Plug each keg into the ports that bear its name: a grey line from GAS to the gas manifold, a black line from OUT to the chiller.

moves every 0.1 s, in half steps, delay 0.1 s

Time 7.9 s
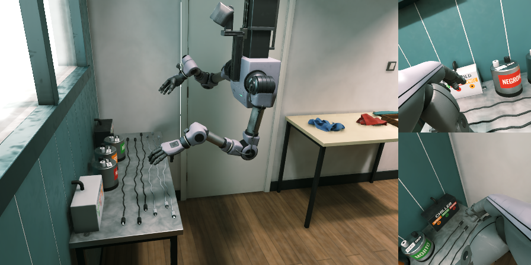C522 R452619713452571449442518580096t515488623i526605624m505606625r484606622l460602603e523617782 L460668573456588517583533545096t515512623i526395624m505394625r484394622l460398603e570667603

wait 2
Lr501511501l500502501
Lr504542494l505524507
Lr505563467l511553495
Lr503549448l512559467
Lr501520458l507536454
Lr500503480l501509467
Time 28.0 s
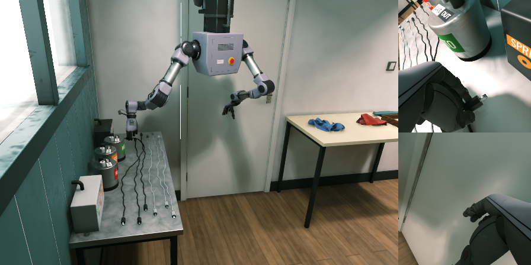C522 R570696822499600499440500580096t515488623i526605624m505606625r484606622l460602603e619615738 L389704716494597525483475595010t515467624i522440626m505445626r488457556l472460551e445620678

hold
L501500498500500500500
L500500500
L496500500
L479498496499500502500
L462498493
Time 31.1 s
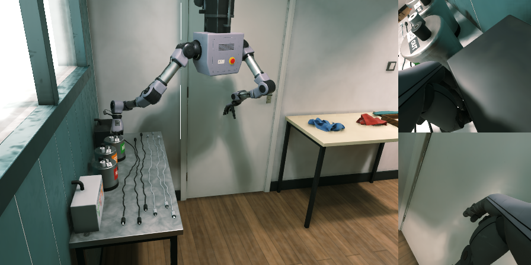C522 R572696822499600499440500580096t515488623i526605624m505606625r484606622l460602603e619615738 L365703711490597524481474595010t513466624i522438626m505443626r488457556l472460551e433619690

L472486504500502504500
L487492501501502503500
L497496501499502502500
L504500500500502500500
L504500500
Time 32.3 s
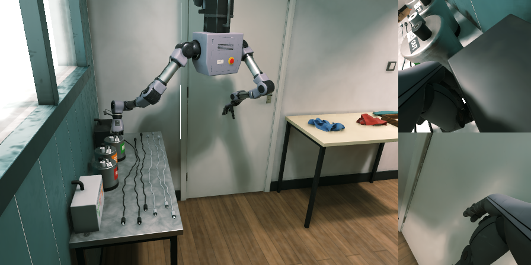C522 R569696822499600499440500580096t515488623i526605624m505606625r484606622l460602603e619615738 L366703711491597524482474595011t514466624i522439626m505443626r488458557l472461552e434619688

Lt501512500i501490499m500485500r500500507l501502506
Lt500513501i501491500m500488501r500501505l500501505
L500500500t500506500i500496500m500496500
Lt500501500i500499500
Li500501500m500501500
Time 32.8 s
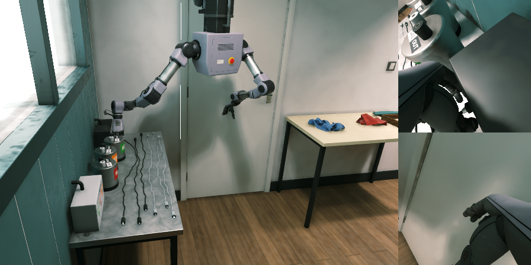C522 R570696822499600499440500580096t515488623i526605624m505606625r484606622l460602603e619615738 L366703711491597524482475595036t515479624i523428625m505428625r489460566l473463560e434619688

hold
L501496498
L506478494
L511456490500502500500
L518444494499512502500
L524450503497522501500
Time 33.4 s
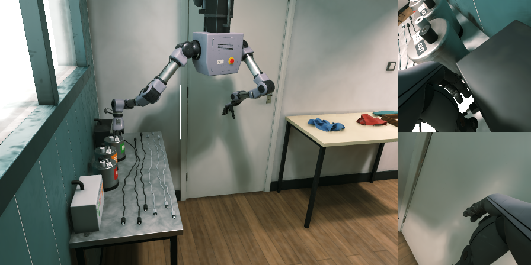C522 R570696822499600499440500580096t515488623i526605624m505606625r484606622l460602603e619615738 L368697709491597524483475595035t515478624i523428625m505429625r489460566l473463560e433612680

L528470512496532500500
L525492520496536500500
L522502525494538501500
L520504524496540502500
L520504524496540502500
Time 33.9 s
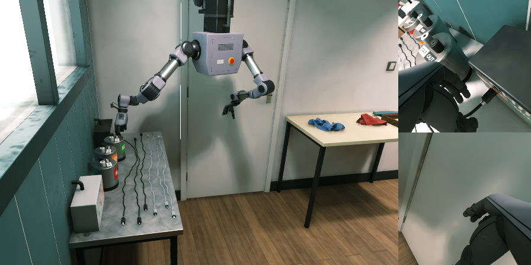C522 R570696822499600499440500580096t515488623i526605624m505606625r484606622l460602603e619615738 L374692714496598522512479597035t515478624i523428625m505429625r489460566l473463560e437612675

L520504524495538504500
L520504524493538503500
L521506523494538501500
L521508523496538502500
L522510525496538502500
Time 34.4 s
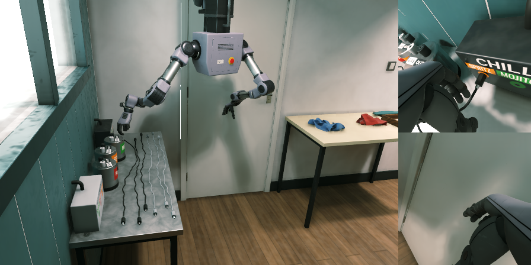C522 R570696822499600499440500580096t515488623i526605624m505606625r484606622l460602603e619615738 L380693720502598518545484588035t515478624i523428625m505429625r489460566l473463560e445618675

L524512526495540504500
L521512527495538504500
L522512525496538502500
L522514525496538502500
L524516526494538501500
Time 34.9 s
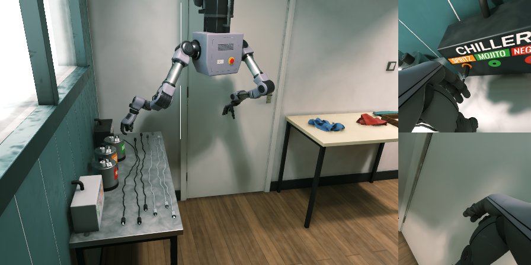C522 R570696822499600499440500580096t515488623i526605624m505606625r484606622l460602603e619615738 L385696726505599512573488567035t515478624i523428625m505429625r489460566l473463560e455624677

L524518526494538501500
L522516525496538502500
L523518524495538504500
L521522523495536504500
L520526522496534502500
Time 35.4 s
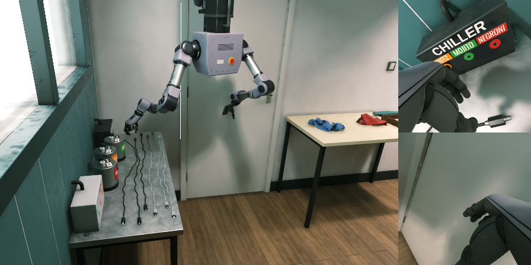C522 R570696822499600499440500580096t515488623i526605624m505606625r484606622l460602603e619615738 L391700732505600505592493540035t515478624i523428625m505429625r489460566l473463560e464629679

L512532515497528501500
L507536507497522501500
L503526502
hold
L500500500502500501500
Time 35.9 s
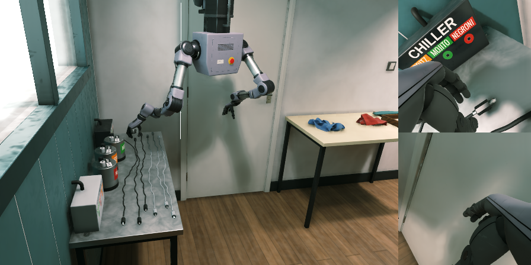C522 R570696822499600499440500580096t515488623i526605624m505606625r484606622l460602603e619615738 L394708735505600502598494521035t515478624i523428625m505429625r489460566l473463560e468631682

hold
hold
L498504503t500499500i500502500m500501500
L496510507t500496500i500504500m500504500
L497516508t500497500i500502500m500502500
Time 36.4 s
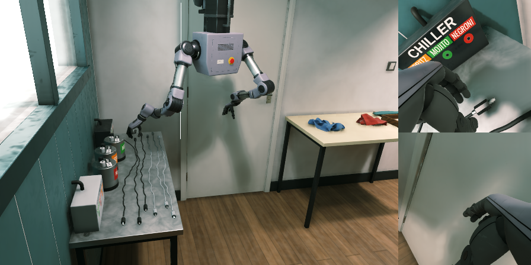C522 R570696822499600499440500580096t515488623i526605624m505606625r484606622l460602603e619615738 L394708735505600502598495521033t515477624i523430625m505429625r489460566l473463560e468631683

L499520506t501484496i499507498m500507497r500500498l500500498
L499524502t500499500i500501500m500502500r500499500l500500499
L499528502t500494499i500504500m500503500
L500526500t501485495i499509498m500508498r500500498l500499498
L500518500t500504501i500499500m500499500r500501501l500500501
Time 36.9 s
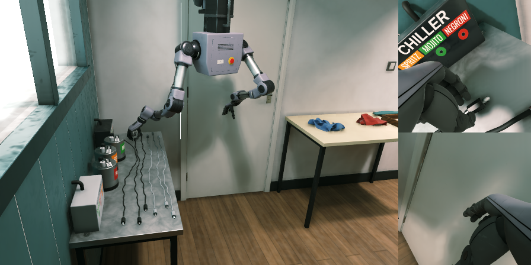C522 R570696822499600499440500580096t515488623i526605624m505606625r484606622l460602603e619615738 L393714736505600502598495521018t516468623i522435625m505435624r489459566l473463559e469634687

L501510498t499509503m500496502
L501508498t500511503i500495501m500494502
Lt500505501i500497501
Lt500501500
Lt500499500m500498501
